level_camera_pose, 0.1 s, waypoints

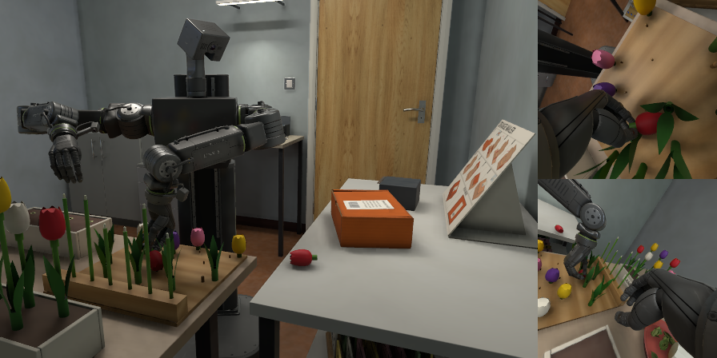R -470 215 943, 25 95 -18, 32 -26 -91, 18, tips 13 24 104, 18 54 105, 3 55 106, -10 55 102, -23 57 92. L -269 358 836, -40 80 -44, -24 -55 -80, 4, tips 13 -31 104, 17 -49 106, 4 -45 104, -10 -42 103, -23 -44 92. Base. Camera 413, 0 23 97, 100 0 0
R382554486525595482532474409018t500500500i500500500m500500500r500500500l500500500 L433590459460580456476445420004t500500500i500500500m500500500r500500500l500500500 B500500500

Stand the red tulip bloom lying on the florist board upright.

R383554486525595482532474409018t500501500 L433584462460581458484449416000t501494498i500507497l501501499
